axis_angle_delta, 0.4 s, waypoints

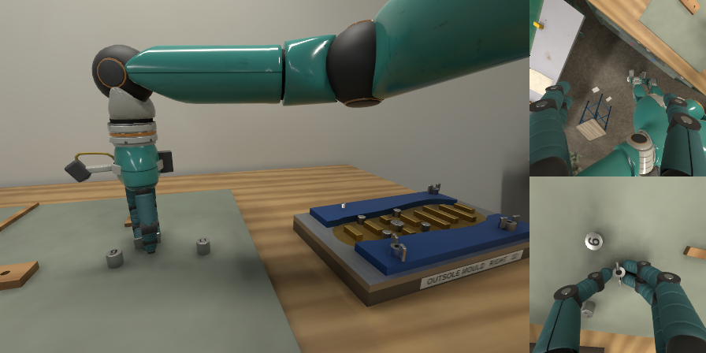R 548 -195 867, 0 0 -100, 96 -28 0, 14, tips 0 -16 146, 12 16 147, -12 14 147. L 327 330 1317, 0 0 -100, 0 -100 0, 126, tips 0 75 145, 12 -74 147, -12 -74 147. Base. Head -46 16. Camera 173 -67 1067, 67 -69 -28, -72 -70 0

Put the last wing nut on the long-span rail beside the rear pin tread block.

right position: 0.0 0.0 0.2; gripper: 0.0; thumb: 0.0 1.4 -0.5; index: 0.0 -1.1 -0.4; middle: 0.0 -1.1 -0.4
left position: 0.0 0.0 0.0
base: 0.0 0.0 0.0
